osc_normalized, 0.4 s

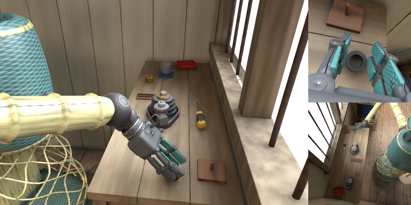R 758 -146 45, 70 7 -71, 11 -99 0, 40. Camera 856 -630 521, -27 83 -49, 95 31 0

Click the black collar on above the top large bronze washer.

[-0.108, 0.295, 0.375, 0.005, -0.002, 0.118, 0.45]
